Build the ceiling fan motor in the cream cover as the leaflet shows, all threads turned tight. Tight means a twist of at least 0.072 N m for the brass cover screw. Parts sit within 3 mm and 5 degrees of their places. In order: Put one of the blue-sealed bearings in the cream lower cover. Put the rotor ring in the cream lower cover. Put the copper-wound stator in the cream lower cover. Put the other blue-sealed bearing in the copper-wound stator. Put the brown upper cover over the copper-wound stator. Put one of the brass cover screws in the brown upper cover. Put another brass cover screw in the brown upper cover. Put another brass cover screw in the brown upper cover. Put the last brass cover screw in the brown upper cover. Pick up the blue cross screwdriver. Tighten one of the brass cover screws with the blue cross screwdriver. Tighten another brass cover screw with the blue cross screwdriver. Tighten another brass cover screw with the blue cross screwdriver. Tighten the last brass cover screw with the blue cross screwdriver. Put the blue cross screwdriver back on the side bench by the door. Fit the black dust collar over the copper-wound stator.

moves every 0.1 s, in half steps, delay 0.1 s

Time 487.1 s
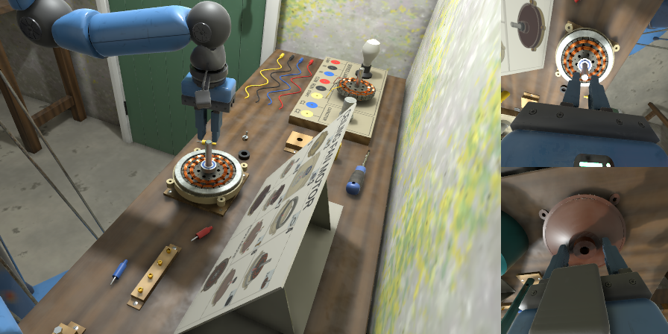C540 R491638235500600500467500406064e437553287 L483612403500600500402500521020e406563421

hold
R500500500500500500460
R500498500500500500460
R500498500500500500490
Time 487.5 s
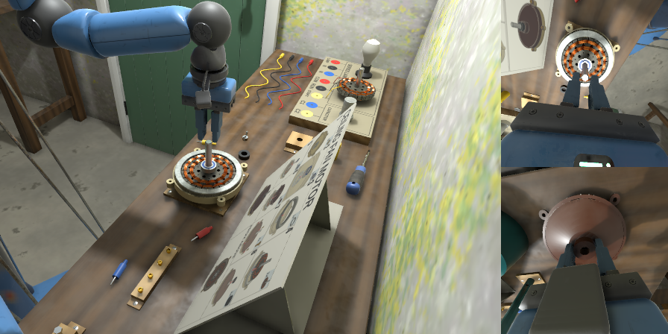C540 R491638235500600500467500406040e437553287 L483612403500600500402500521020e406563421

R500498500500500500490
R500498500500500500490
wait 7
R498496500
hold
hold
hold
R500488502 L505490514
R500472500498500500500 L510478533
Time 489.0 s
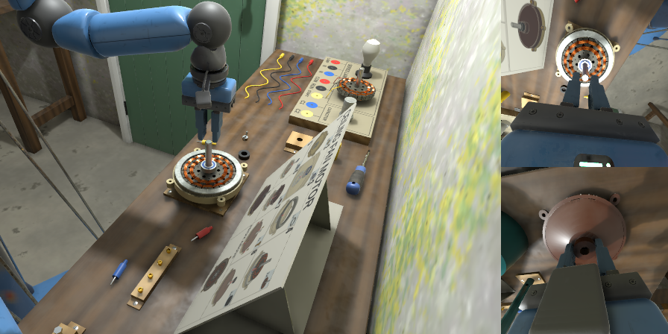C540 R491638235500600501467500406039e437553287 L483612403500600500402500521020e406563421

R500440496492500493500 L516468559
R500408496489500487500 L514466583
R498384500485500485500 L503488602
R498374506483500483500 L488518615
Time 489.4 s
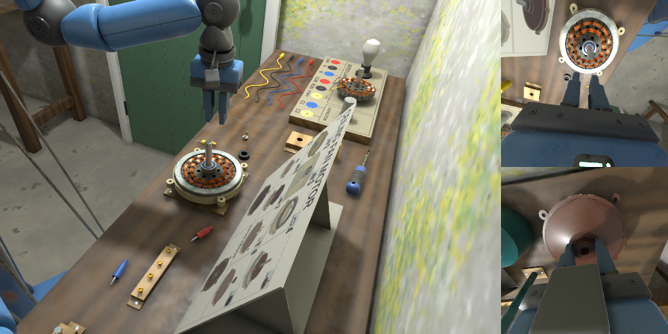C540 R491626234505600496467497406039e432557292 L486606415500600500402500521020e408563423

R497374518485500481500 L481532621
R498378530487500481500 L483530623
R497386544487498483500 L492524620
R496394558489498483500 L498518610
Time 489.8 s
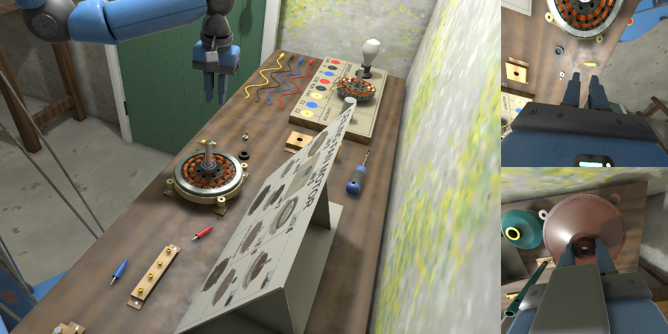C540 R490599238518597484466491406039e424561301 L483610441500600499402500521020e406563427

R495404576493496485500 L502514584
R492414588495492486500 L500512554
R489428599497490486500 L500506526
R488442609501490488500
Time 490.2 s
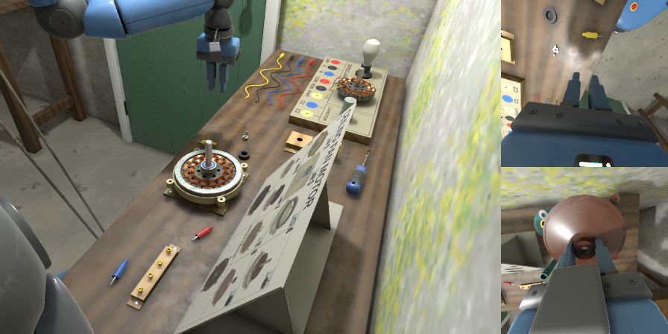C540 R489578253530593479468489406039e417563309 L484614460500600499402500521020e409562431

R486458615505488490500
R485472621509488493500
R485488625510488495500 L500500500
R483500627512488497500
